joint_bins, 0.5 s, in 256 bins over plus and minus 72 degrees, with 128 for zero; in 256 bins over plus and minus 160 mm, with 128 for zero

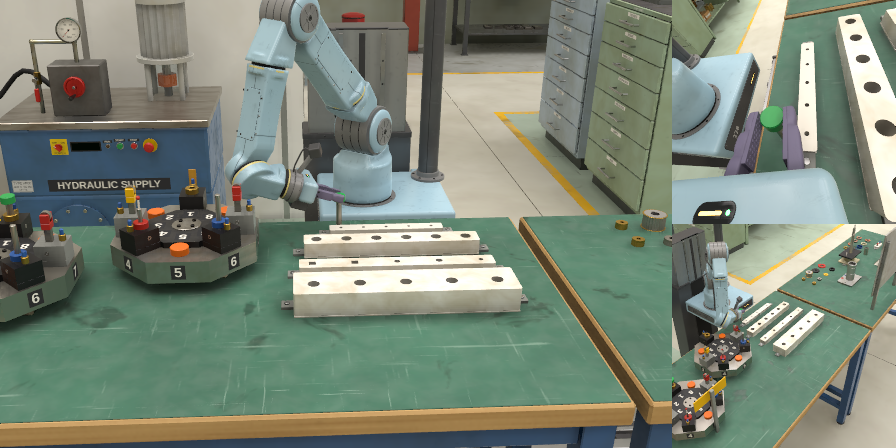R joints 36 38 -4 127 8 101 -24, 339 -77 77, -16 93 -34, 98 18 1, 25. Torso joints 483. Base. Camera 1800 -152 655, -91 5 -40, 5 100 0

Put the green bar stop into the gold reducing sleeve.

141 119 125 118 121 146 132 45 128 128 128 128
